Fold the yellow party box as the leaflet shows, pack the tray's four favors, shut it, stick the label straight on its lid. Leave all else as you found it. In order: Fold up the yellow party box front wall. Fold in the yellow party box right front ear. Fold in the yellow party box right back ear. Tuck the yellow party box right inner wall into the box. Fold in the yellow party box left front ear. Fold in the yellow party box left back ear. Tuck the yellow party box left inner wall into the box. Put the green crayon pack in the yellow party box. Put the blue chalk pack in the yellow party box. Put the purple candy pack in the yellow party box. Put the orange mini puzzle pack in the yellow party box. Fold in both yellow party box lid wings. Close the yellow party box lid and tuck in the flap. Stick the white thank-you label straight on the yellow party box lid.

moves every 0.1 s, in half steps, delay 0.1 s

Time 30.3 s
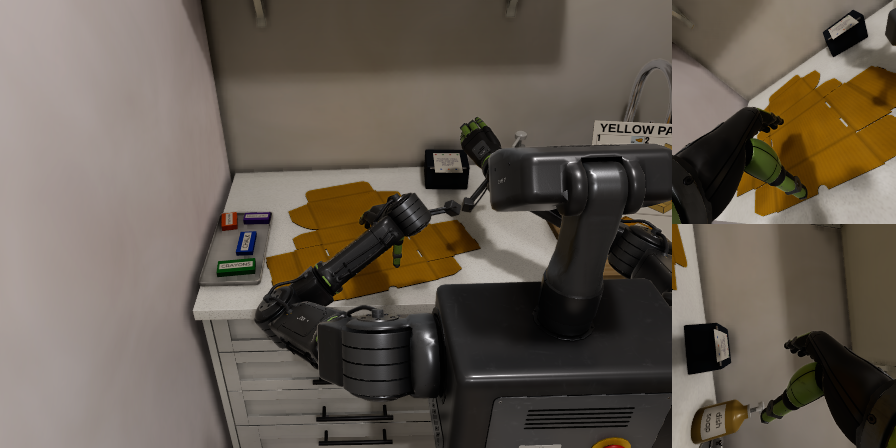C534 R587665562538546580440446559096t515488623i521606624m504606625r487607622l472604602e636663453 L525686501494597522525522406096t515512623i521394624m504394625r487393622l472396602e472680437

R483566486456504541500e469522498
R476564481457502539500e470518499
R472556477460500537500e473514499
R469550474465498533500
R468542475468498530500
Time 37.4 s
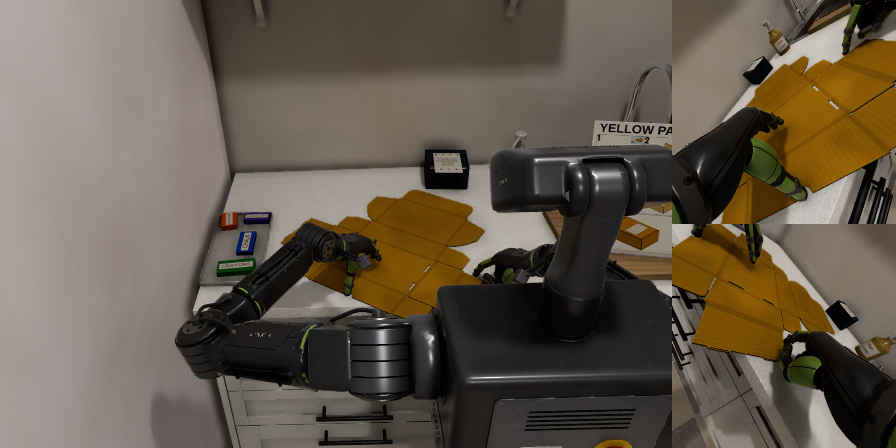C534 R585712485492599513446485583000t533578595i527610621m505540564r490538559l478538554e664694420 L510707500514598516436521426096t515514622i521394624m504394625r487393622l472396602e445669413

R486500441490488495500 L497500524502540499500
R482500442492488494500 L500500524502540499500t496496501
R477500443493488495500i503491503 L502500524503540497500t496495501
R473500447493488495500 L504500526503538497500
R468500451492488494500i503492502 L506500526502538499500t497494501
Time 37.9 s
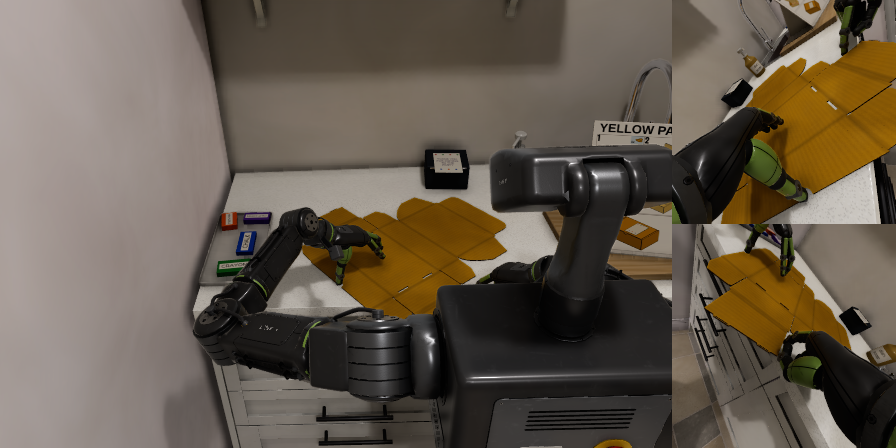C534 R582712473493599509440489579000t533578595i527609622m505540564r490538559l478538554e664695420 L510706505518598511417521449096t515515622i521394624m504394625r487393622l472396602e450671421

R464500455492488494500i504493502 L508500528502540499500t497494501
R461502460492488494500 L511500528502540499500t497494501
R460498466493490495500i502497501 L512502529500538497500t497495501
R458494470495490497500i501498500 L515502530502538496500t498495501
R457494474496490495500i501500500 L516502528503540497500
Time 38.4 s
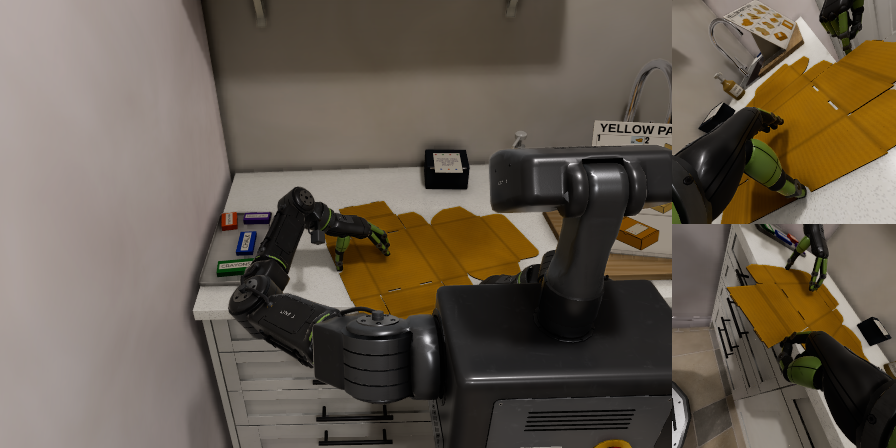C534 R573712462497600503433496574000t533578595i531601624m505540564r490538559l478538554e657697424 L511706513521598504405521479096t515511623i521394624m504394625r487393622l472396602e464670436

R467494483496492495500i501505498 L516502518502532499500t497496500
R484496490 L512502508500518497500
R496498495i500507498
Ri499506498 Lt496497500
Ri499506498 Lt497498500
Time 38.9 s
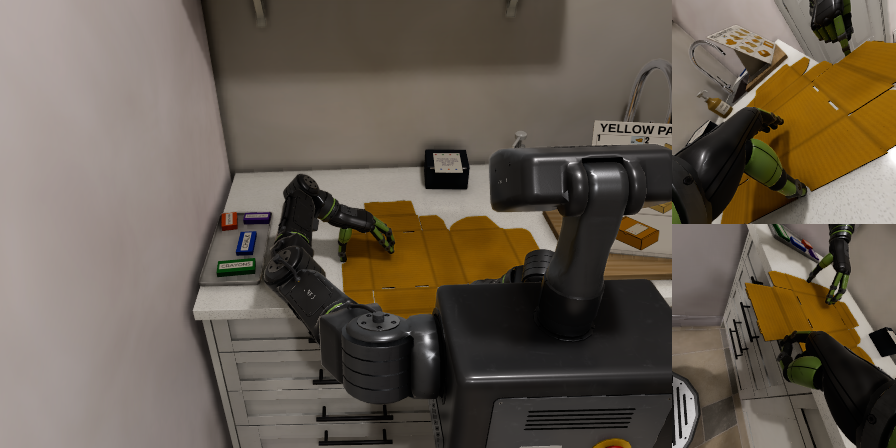C534 R566711458500600500429500571000t533578595i531605623m505540564r490538559l478538554e650698428 L514706517521598500402521499096t515510623i521394624m504394625r487393622l472396602e477664447

Ri498505498 L503502497
Ri498504499
R501500502i498503499 Lt498498500
Ri499502499 Lt499498500
R500500500
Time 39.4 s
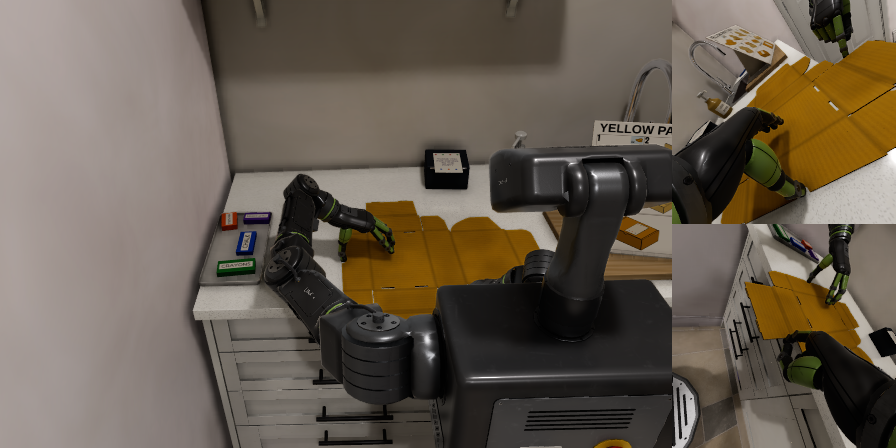C534 R566711458500600500429500571000t533578595i528611621m505540564r490538559l478538554e650698428 L514706517521598500402521499096t514510622i521394624m504394625r487393622l472396602e477664447

Ri500501500
hold
Ri501501500
Ri501500500
Lt499498501 B499500500
Ri501500500 B490500500
Ri501500500 Lt500498501 B475501500
Ri501499500 B461502500
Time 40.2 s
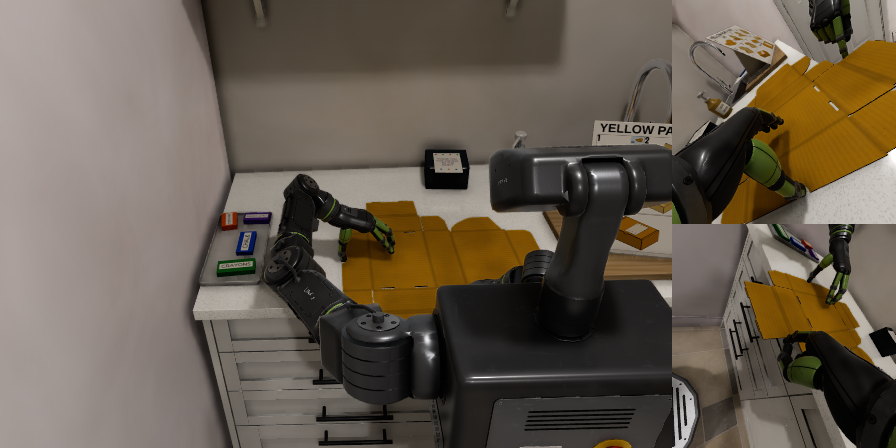C534 R566712458500600499429500571000t533578595i528611621m505540564r490538559l478538554e650698426 L514706517522598500402522500096t514510622i521394624m504394625r487393622l472396602e477664446

Ri500499500 Lt507497501 B453502500
Lt509498501 B456502500
Lt508499501 B467502500
Lt504501501 B485501500
Lt501502500
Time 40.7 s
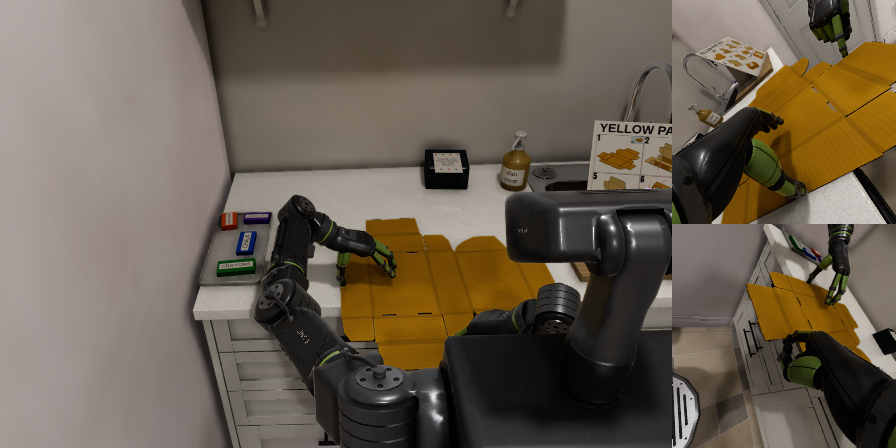C534 R564711433500600501429499571000t533578595i529609621m505540564r490538559l478538554e649698404 L513706492522597501403522500096t516509623i521394624m504394625r487393622l472396602e477665423

hold
hold
Lt495498500
Lt493497501
Lt493496501
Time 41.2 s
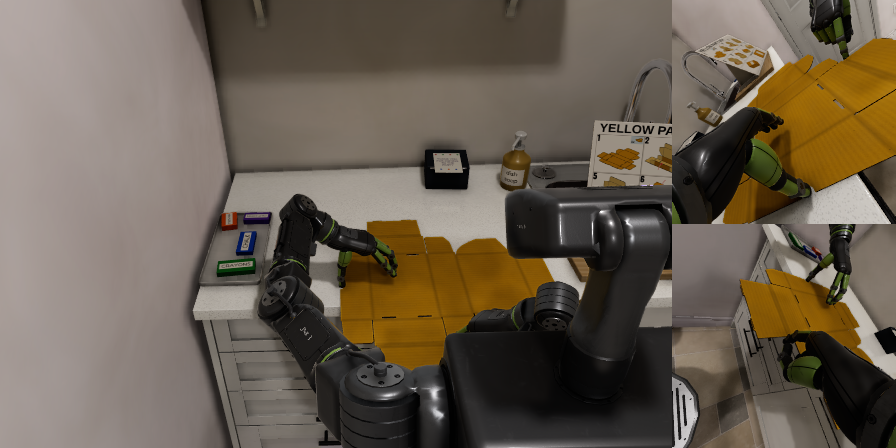C534 R565711436500600500429500571000t533578595i529610621m505540564r490538559l478538554e649698405 L513706495522598500402522500096t520512622i521394624m504394625r487393622l472396602e476664424

Lt495495501
Lt496496500
hold
L502498499500500500500t496496500
Lt496497501
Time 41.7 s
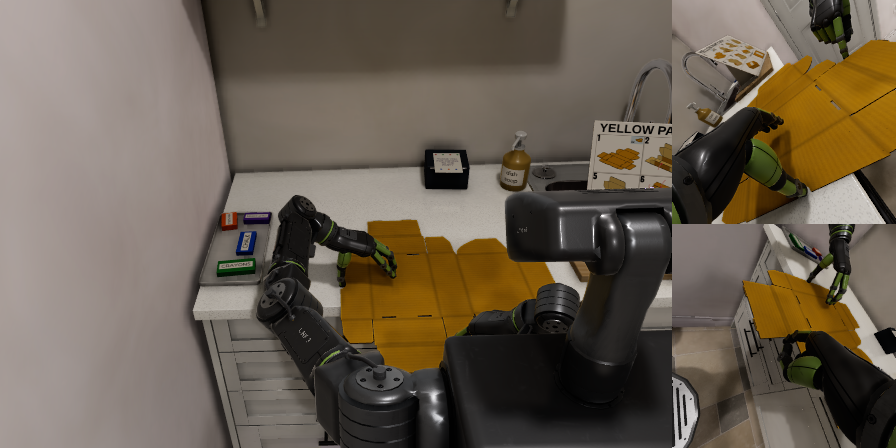C534 R565711436500600500429500571000t533578595i529610621m505540564r490538559l478538554e649698405 L513706495522598500402522500096t516510623i521394624m504394625r487393622l472396602e476664424

hold
hold
Lt499498500
Lt500499500
hold
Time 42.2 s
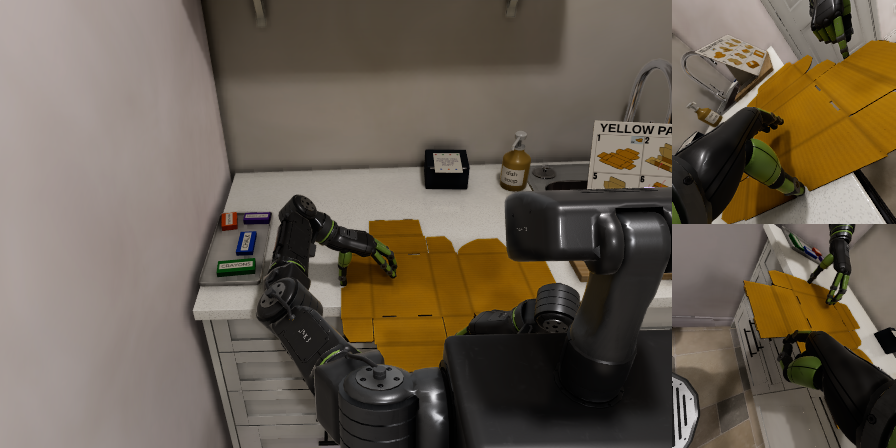C534 R565711436500600500429500571000t533578595i529610621m505540564r490538559l478538554e649698405 L513706495522598500402522499096t513508624i521394624m504394625r487393622l472396602e476664424

Lt501500500
Lt502500500
hold
Lt502500500
Lt502500500
Lt502500500
Lt503500500
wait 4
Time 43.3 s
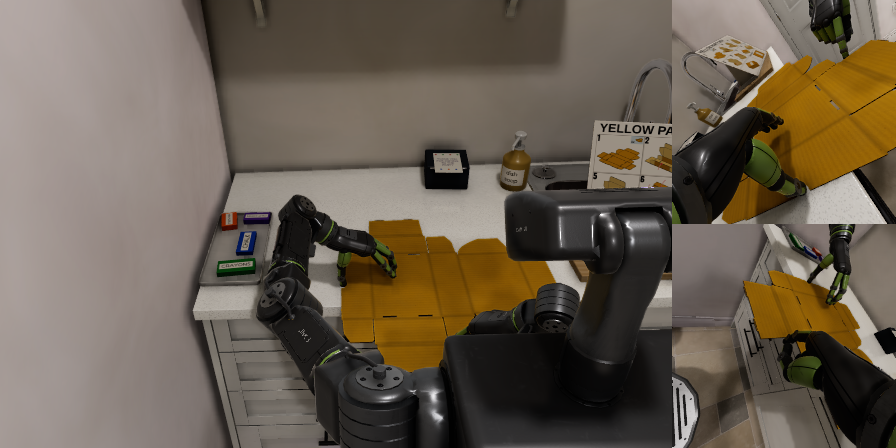C534 R565711436500600500429500571000t533578595i529610621m505540564r490538559l478538554e649698405 L513706495522598500402522500096t516509623i521394624m504394625r487393622l472396602e476664424

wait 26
R506500498501500502500 L502496496
R526504499505500506500 L502488496
R548508501511500509500 L502478496t501500500
R559512502513500512500 L503470497t499503500
R565514502515502514500 L505472496501500502500
R579522506517506517500 L508488491499500508500
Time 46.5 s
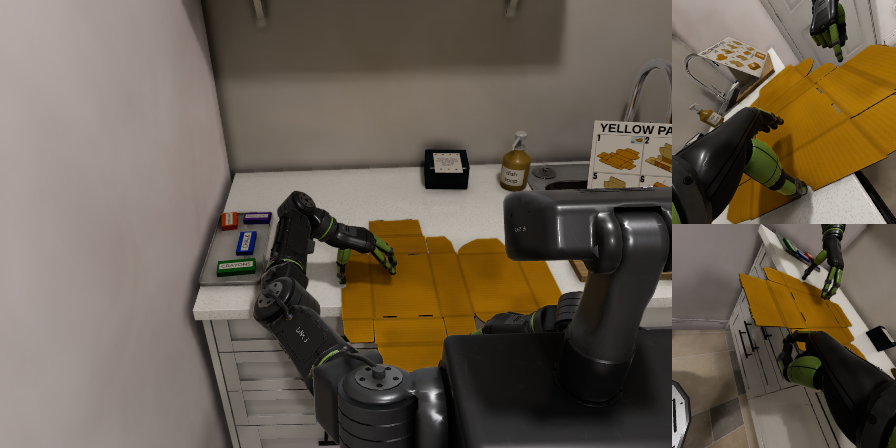C534 R574714436492599507430489570000t533578595i529610621m505540564r490538559l478538554e665697392 L513702495522598500402522500096t516510623i521394624m504394625r487393622l472396602e475663424

R593530510520510520500 L514504485500500516500t499501500
R601534511521512519500 L517514483501500520500
R601534511521514519500 L516514481501500520500
R595530513521514519500 L514514483499500517500
R584528515521514516500 L511514485499500514500
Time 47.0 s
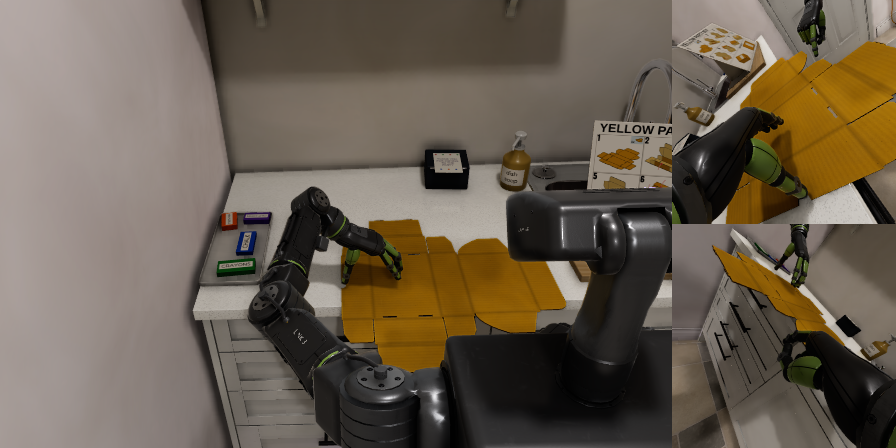C534 R596721440480595525439468573000t533578595i529610621m505540564r490538559l478538554e685687368 L516704491509600500400509500096t515512623i521394624m504394625r487393622l472396602e473664422

R562520520519518513500 L506516492
R542512527516524510500 L500516497500500503500
R534506531514528507500 L499516498
R534506531512528505500 L499516498
R533508530514526507500 L497516497
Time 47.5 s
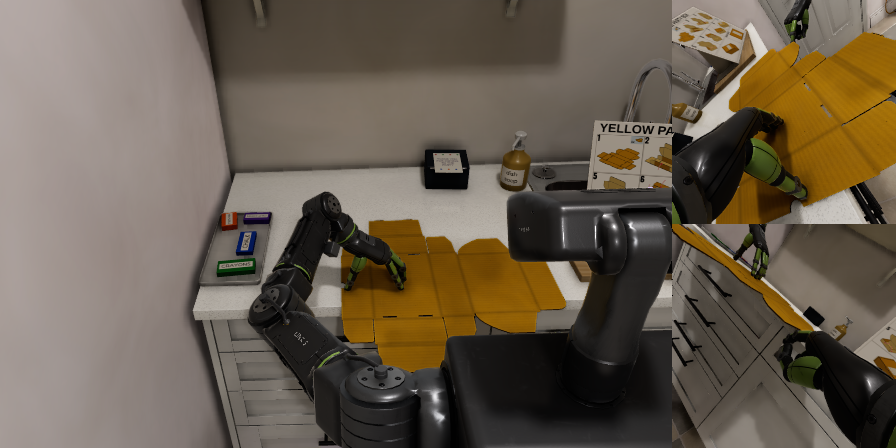C534 R614726447477586545459449576000t533578595i529610621m505540564r490538559l478538554e683690349 L517708490502600500400502500096t515512623i521394624m504394625r487393622l472396602e473666422

R532508528512524508500 L497522497
R521506519507516505500 L499522498
hold
Lm500499501
L497522497
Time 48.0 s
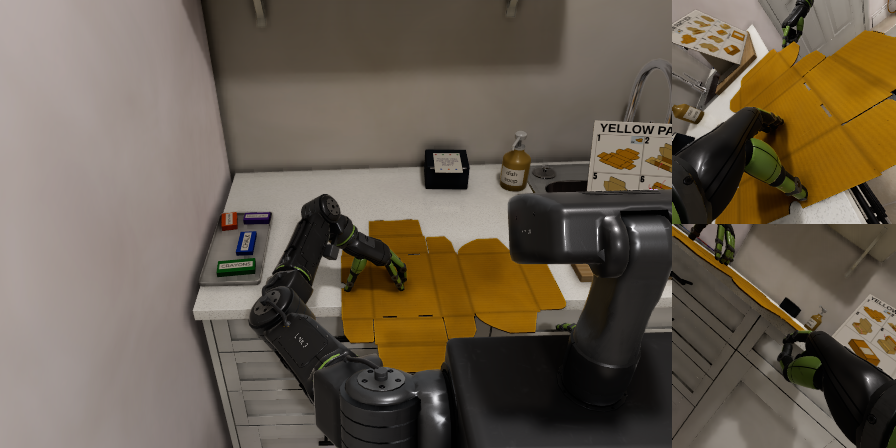C534 R620727452480582554472443577000t533578595i529610621m505540564r490538559l478538554e677697344 L517709490503600501400503500096t515513623i521394624m504394624r487393622l472396602e473667422

hold
Lt500498501m499499502
hold
Lm499498502
R497498503
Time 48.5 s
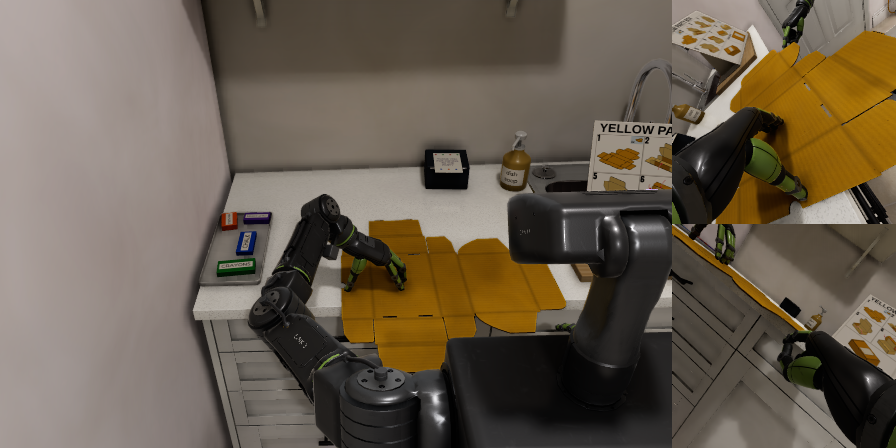C534 R619727452480582554472443577000t533578595i529610621m505540564r490538559l478538554e677697344 L517708490504600501400504500096t515513623i521394624m504395625r487393622l472396602e473667422

R495498504 Lt500498501
hold
R498500501 Lt500497501
Lm499497501
hold
R494500521
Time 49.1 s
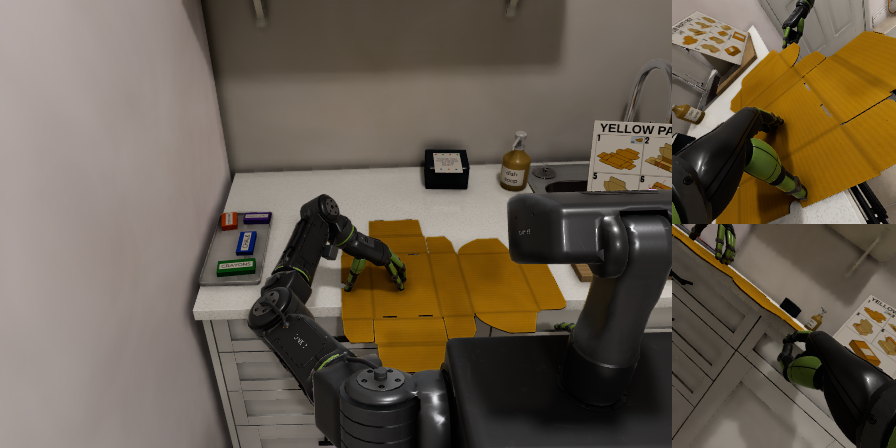C534 R619727453480582554472443577000t533578595i529610621m505540564r490538559l478538554e676697345 L517708490504600501400504500096t515512623i521394624m504394626r487393622l472396602e473667421

R483498554 Lm500497500
R476484570
R477464559499500498500 Lt501498501
R477442535497498497500
R473424515496496498500
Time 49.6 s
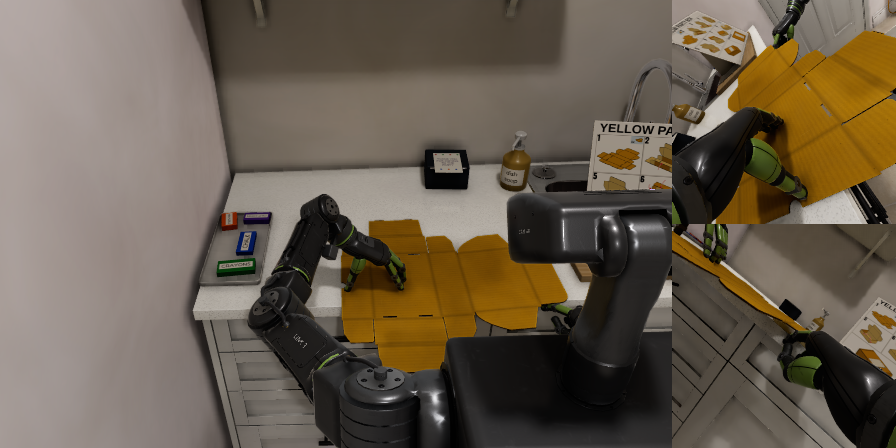C534 R614722465481582553472443577000t533578595i529606622m505540564r490538559l478538554e675700358 L517708490504600501400504500096t515512623i521394624m504394625r487393622l472396602e473667421

R467418510496490498500i500505499 Lm499497500
R462424511493480498500i500505499
R461436515492472497500i500503499
R459444522492466497500i500503499
R456452525493464495500i501503499
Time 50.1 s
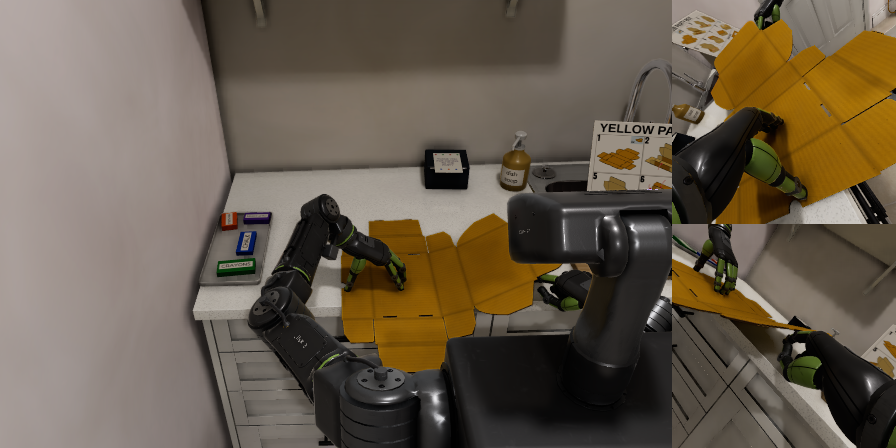C534 R605704468475585545458448574000t533578595i528610622m505540564r490538559l478538554e681690374 L517709490503600501400503500096t515513623i521394624m504394625r487393622l472396602e473667422

R454458529493464495500i501502499
R448462529493464495500i501502499
R445464531493464495500
R439468531491466492500i500501499 Lt500497501
R431470533490468488500
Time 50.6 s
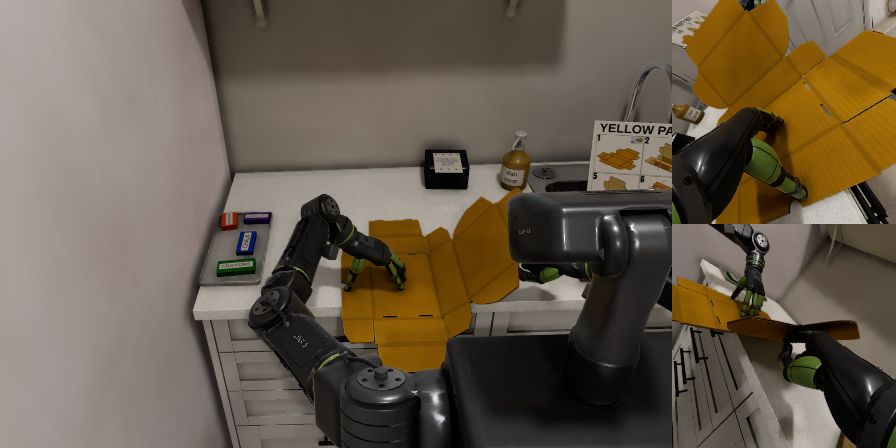C534 R592694476467589530433455560000t533578595i529612621m505540564r490538559l478538554e679678395 L517709490503600501400503500096t515513623i521394624m504394625r487393622l472396602e473667422

R425476535489468484500i500499500
R425484535489470484500
R427494531490470482500
R430504526492472481500i501502499
R432516516493476482500 Lm498497501
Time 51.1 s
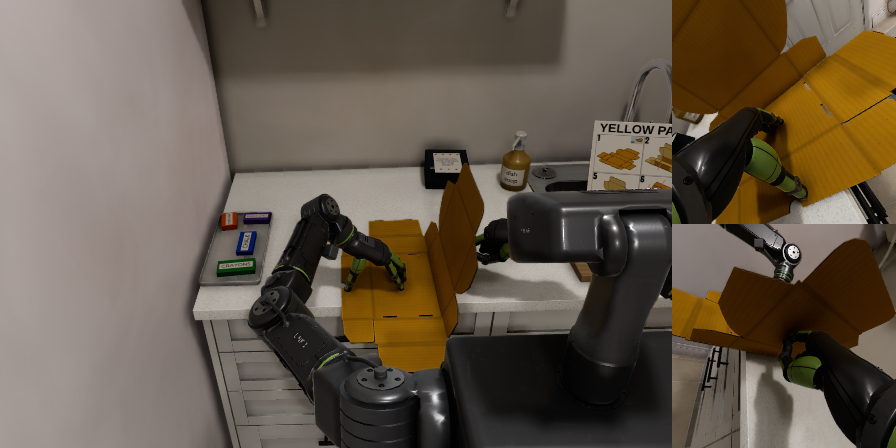C534 R573690484475596512413472541000t533578595i528609622m505540564r490538559l478538554e660672417 L517709490503600501400503500096t516513623i521394624m504394625r487393622l472396602e473667422

R437530506495486485500i502503499
R446538501497494490500i502503499
R457538500498498491500 Lt499497501
R467536502499500493500i501502499 L500522497498500504500
R469534500498500494500
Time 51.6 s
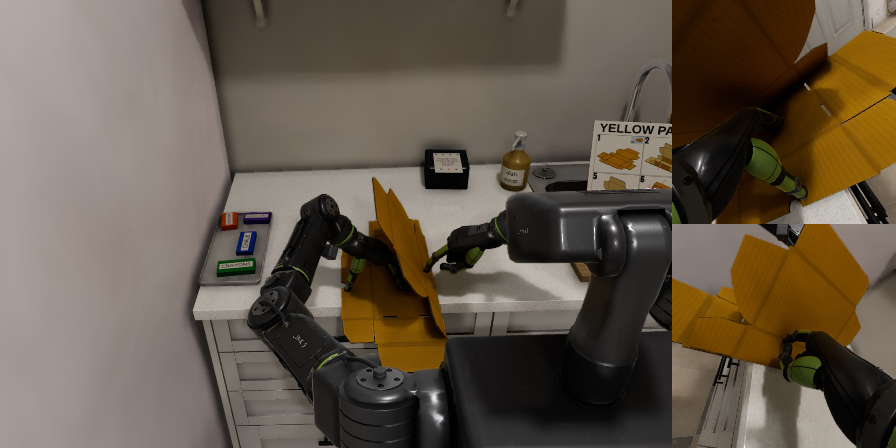C534 R558699485484599506407483533000t533578595i530612620m505540564r490538559l478538554e642671426 L517708490504600501400504500096t515512623i521394624m504393625r487393622l472396602e473667421

R476528500498502494500e477500507
R489516499i499500501e493496504
Ri499500501
R500514500499500496500
hold
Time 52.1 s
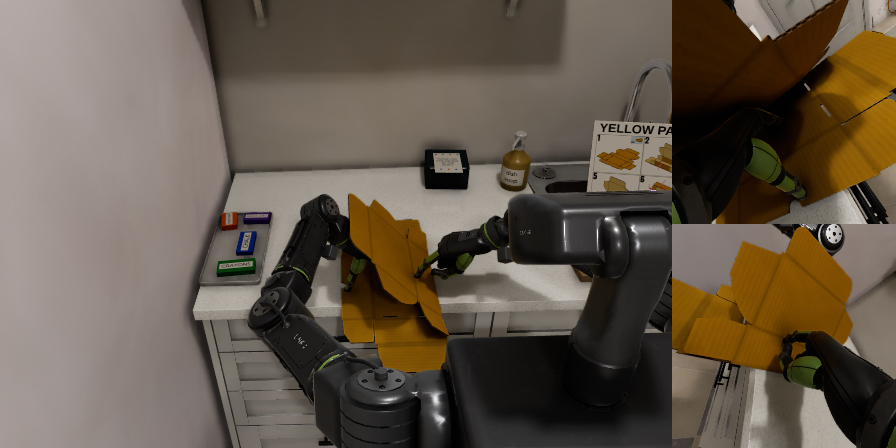C534 R556701485485599505407484534000t533578595i530611621m505540564r490538559l478538554e639670427 L517708490504600501400504500096t515512623i521394624m504394625r487393622l472396602e473667421

Ri499501500
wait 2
Ri499502499
Lt500498501
hold
Ri499501499
Ri499500499 Lm499497500
Lt501497501
Ri498499500
hold
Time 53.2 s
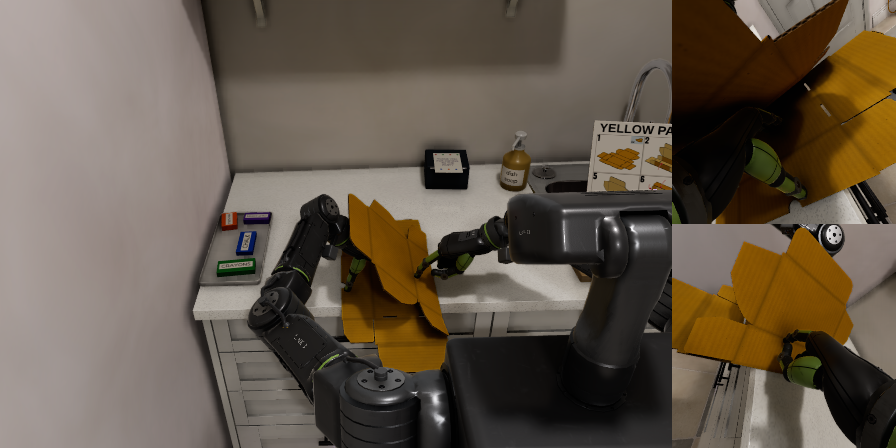C534 R555701485484599505407483533000t533578595i529611620m505540564r490538559l478538554e640671427 L517709490504600501400504500096t515512623i521394624m504393625r487393622l472396602e473667421

R514506501i498498501
R540496500500502497500
R562486502i499498501
R572478501500502500500i500498501
R569478486499506498500i500498501 Lm498499501
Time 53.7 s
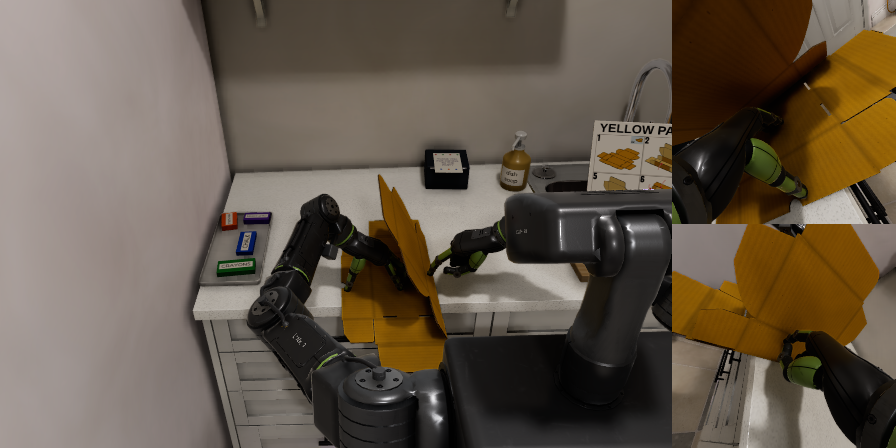C534 R564699485485599506407484534000t533578595i528610621m505540564r490538559l478538554e645671425 L517709490503600501400503500096t516512623i521394624m505393625r487393622l472396602e473667422

R568488463498516494500i501499501 Lt500498501
R551496459496516493500i501500500
R527500477i501501500
R506500495 Lt499498501
hold
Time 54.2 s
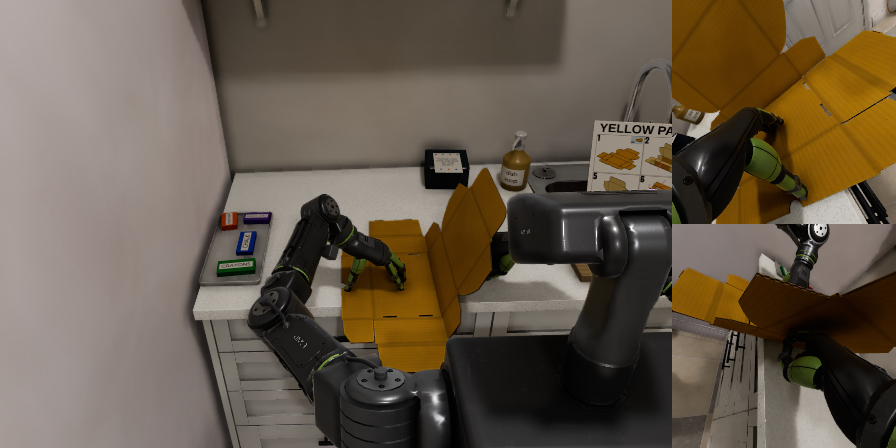C534 R577697479488599506410487542000t533578595i529610621m505540564r490538559l478538554e658670419 L517709490504600501400504500096t515512623i521394624m504394625r487393622l472396602e473667421

R498498501500500500500
R514498488499506498500
R541498465498514494500
R546500461496516493500
R526500478 Lm498498501
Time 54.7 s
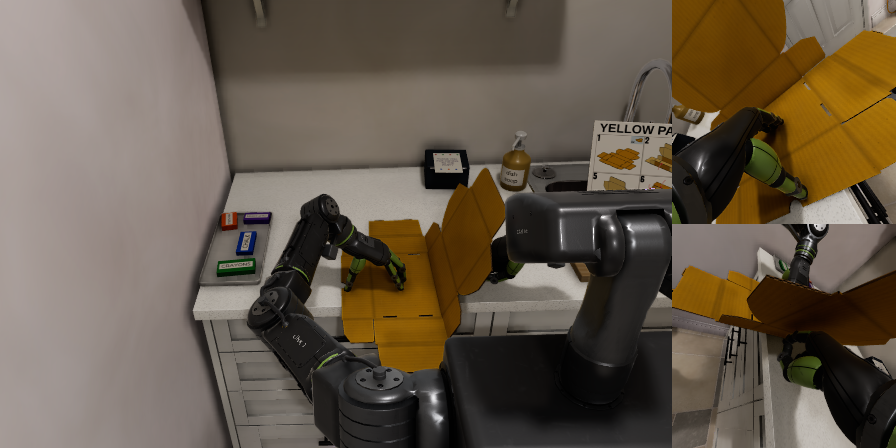C534 R582697474491599505413490548000t533578595i529610622m505540564r490538559l478538554e662669417 L517709490503600501400503500096t515512623i521394624m504393625r487393622l472396602e473667421

hold
hold
hold
R502498453498506494500 L500508497m498498500
R504498410495510491500 L500494497
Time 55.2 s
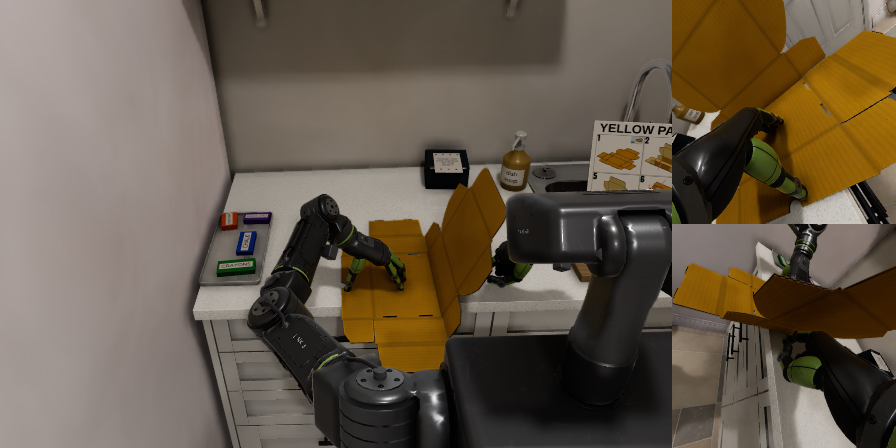C534 R583697472493600504414492550000t533578595i529610622m505540564r490538559l478538554e665669415 L517708490504600501400504500096t515512623i521394624m504393625r487393622l472396602e473667421

R500498392494512490500e533488477 L505484496498502504500
R493498390492514488500 L509474495500506506500m499500500
R474500393492514488500 L521474490501512510500t500501500m501501500
R455504401492512488500 L532484488502518514500m502502500
R440504417492512491500 L533492490502518514500
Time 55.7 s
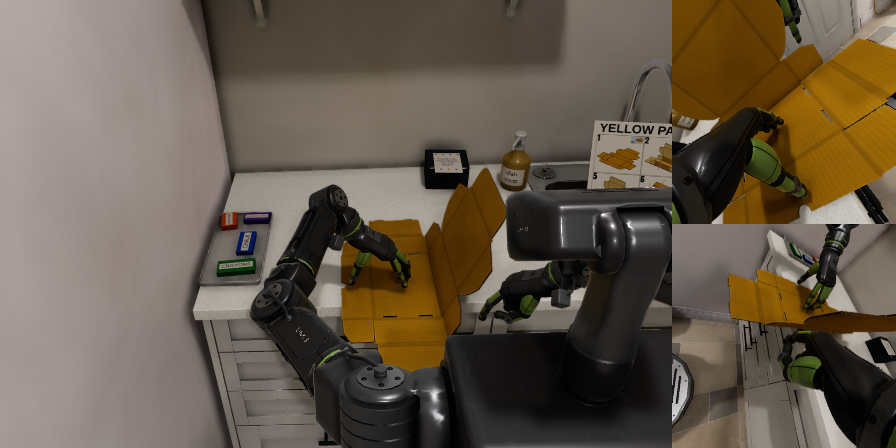C534 R580698444503600498420503560000t533578595i529610622m505540564r490538559l478538554e670668411 L520704489497600500400497506096t515511623i521394624m503392625r487393622l472396602e474664423

R429506432495512494500 L528496492500514513500t500501500
R411506455497510497500 L516498494501508507500
R397508478499506498500 L505502496500504503500
R390508489499506498500 L499504496
R390508491500506500500 L500504497
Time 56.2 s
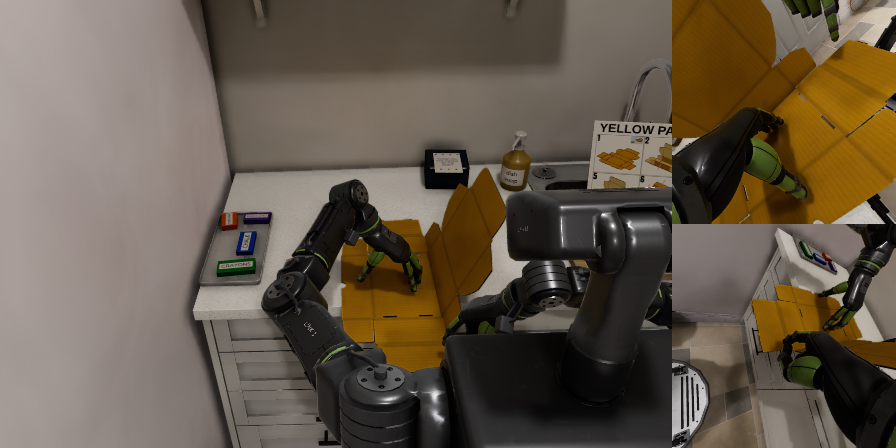C534 R558700432507600494426509567000t533578595i529610622m505540564r490538559l478538554e649672423 L524705488489599501402489515096t515512623i521394624m504394625r487393622l472396602e478663426

R392508490501506502500 L500504497
R394508490501508502500 L500504497e499496498
R395514488501510502500 L500506497
R403522488500512500500e405488503 L502510499
R438540490e447476506 L503514497
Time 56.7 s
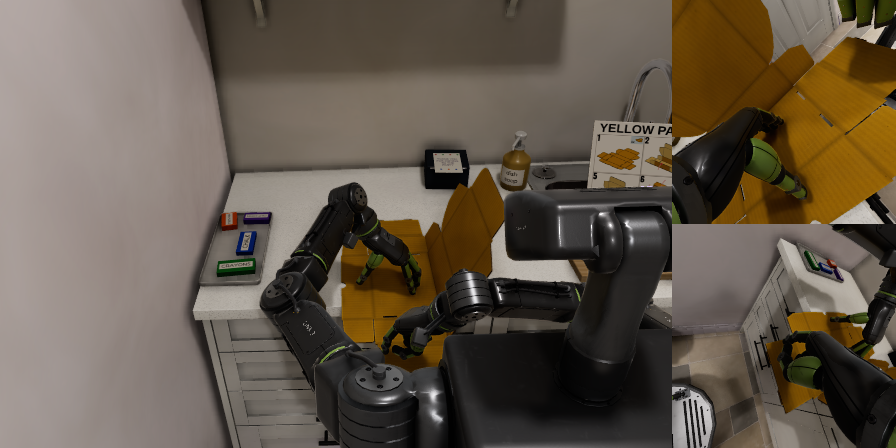C534 R528704429506600493431509572000t533578595i529610622m505540564r490538559l478538554e618674428 L524706488490599501402490515096t515512623i521394624m504394625r487393622l472396602e478662426

R479550497501504502500e491476508 L503516497
R503536500e510490505
R507514502e507498502 L503514497
Lm499498501
hold
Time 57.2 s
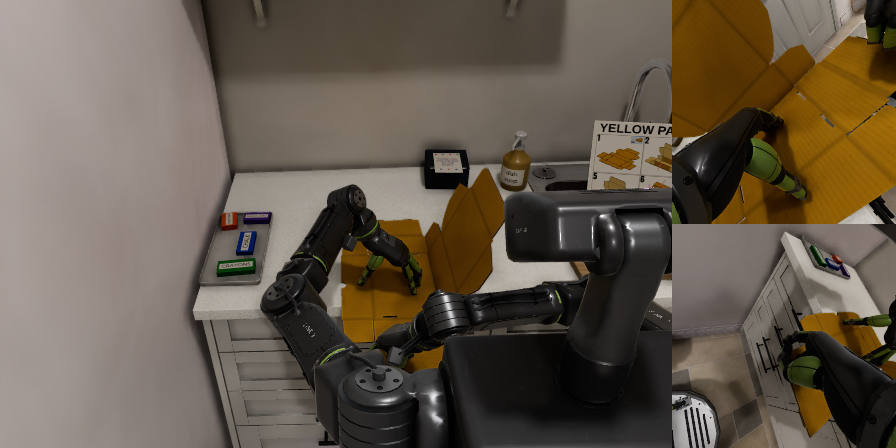C534 R523712429506600494433509574000t533578595i529610622m505540564r490538559l478538554e611670430 L524707488492600502402492515096t515512623i521394624m505396625r487393622l472396602e478663425

Lm499496501
hold
R504498499 Lm498496501
R506496498
Lm498496501
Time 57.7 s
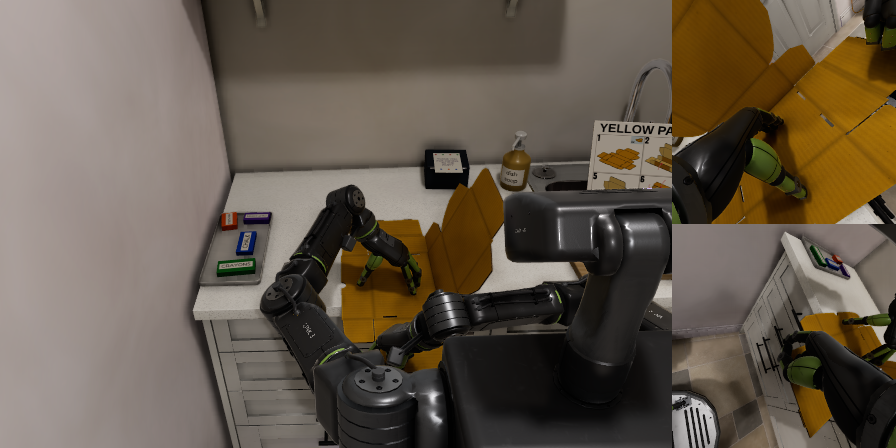C534 R523712429506600494433509574000t533578595i529610622m505540564r490538559l478538554e612670430 L524707488493600502401492515096t515512623i521394624m505395625r487393622l472396602e478663425

hold
Lm498495501
hold
L503512497m498495500
L503508497m498494500
L503506497
L503506497
L503506497m498494499
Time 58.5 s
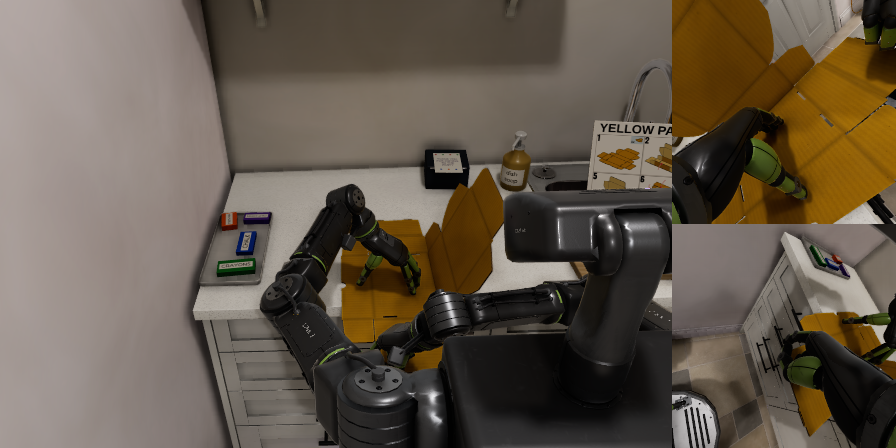C534 R523712429506600493433509574000t533578595i529610622m505540564r490538559l478538554e612670430 L524707488492600501402492516096t515512623i521394624m504394626r487393622l472396602e478663425

hold
hold
R525498495 Lm499496499
R548498491500498500500 Lm499497499
R565500487
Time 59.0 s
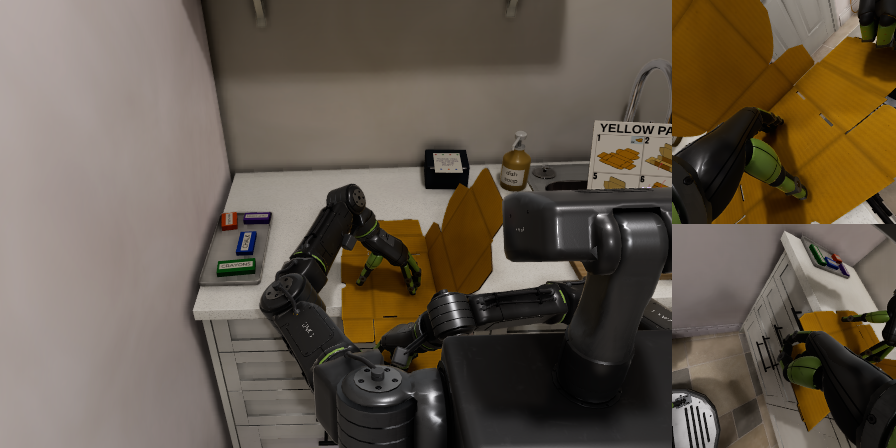C534 R526711428506600494433509574000t533578595i529610622m505540564r490538559l478538554e613670430 L524707488491600501402491516096t515512623i521394624m503392625r487393622l472396602e478663426

R574500482500498500500
R578498483500498500500 Lm500502501
R579498488500498500500e579494493 Lm501504502
R579498493500498500500i499499500 Lm501506502
R578498499499498498500 Lm501507502
